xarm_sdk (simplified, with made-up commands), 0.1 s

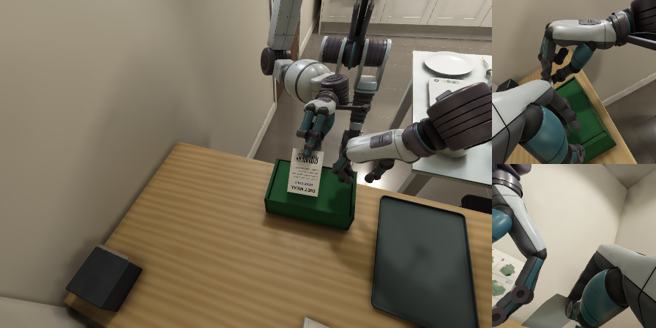R 641 -46 1029, 88 -12 -47, 44 -19 88, 0, tips 21 45 153, 26 61 154, 9 56 79. L 638 89 976, -1 5 -100, -6 100 5, 24, tips 21 -36 153, 30 -80 155, 5 -80 154. Base. Camera 1033 13 1500, -52 -32 -79, -37 92 -13
right.set_servo_cartesian([641.0, -46.2, 1028.5, 118.2, -6.9, 78.8])
right.set_gripper_position(0)
right.move_thumb(21.4, 45.4, 152.7)
right.move_index(25.6, 60.6, 153.9)
right.move_middle(8.5, 56.2, 78.6)
left.set_servo_cartesian([638.2, 89.1, 975.7, 177.4, -0.4, -176.4])
left.set_gripper_position(171)
left.move_thumb(21.0, -35.9, 153.0)
left.move_index(30.2, -80.1, 154.7)
left.move_middle(5.5, -80.4, 154.3)
base.move(0.0, 0.0, 0.0)

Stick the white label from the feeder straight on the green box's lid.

right.set_servo_cartesian([651.3, -38.5, 1010.7, 117.5, -6.5, 77.9])
right.move_thumb(24.5, 56.4, 149.7)
right.move_index(27.0, 50.4, 149.9)
right.move_middle(8.6, 55.8, 79.1)
left.set_servo_cartesian([675.1, 93.0, 978.7, 177.2, -0.1, -176.4])
left.set_gripper_position(174)
left.move_thumb(20.9, -35.2, 152.9)
left.move_index(30.1, -80.8, 154.6)
